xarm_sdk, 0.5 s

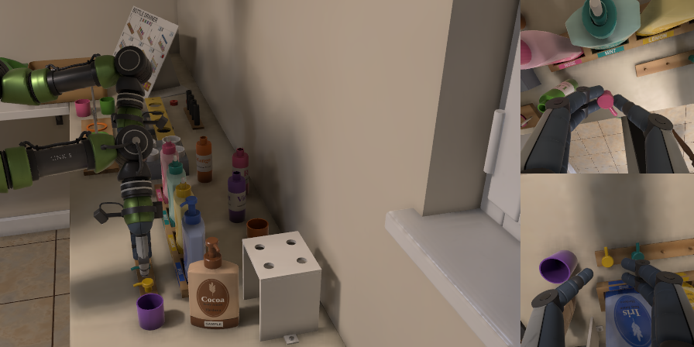R 482 -210 85, 0 4 -100, 3 100 4, 39, tips 0 -29 146, 12 28 147, -12 28 146. L 500 73 163, 2 5 -100, -36 -93 -5, 13, tips 0 15 144, 12 -13 146, -12 -16 147. Base. Camera 432 -1274 812, 24 86 -45, 96 -27 0
right.set_servo_cartesian([482.5, -210.1, 85.1, 177.9, -0.3, 178.0])
right.set_gripper_position(266)
right.move_thumb(0.0, -28.8, 145.7)
right.move_index(11.5, 27.8, 146.7)
right.move_middle(-11.5, 27.6, 146.4)
left.set_servo_cartesian([500.1, 73.1, 163.2, -176.8, 0.0, -21.1])
left.set_gripper_position(86)
left.move_thumb(0.0, 15.3, 144.2)
left.move_index(11.5, -13.4, 146.2)
left.move_middle(-11.5, -15.6, 146.7)
base.move(0.0, 0.0, 0.0)

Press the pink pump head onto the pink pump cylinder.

right.set_servo_cartesian([487.9, -209.4, 72.7, 177.8, -0.2, 178.1])
right.set_gripper_position(267)
right.move_thumb(0.0, -28.9, 145.7)
right.move_index(11.5, 28.0, 146.7)
right.move_middle(-11.5, 27.8, 146.3)
left.set_servo_cartesian([582.8, 150.9, 233.0, -176.1, 0.1, -10.7])
left.set_gripper_position(0)
left.move_thumb(0.0, -7.5, 133.3)
left.move_index(11.5, 5.0, 137.8)
left.move_middle(-11.5, 6.4, 136.7)
base.move(-0.2, -0.1, 0.0)
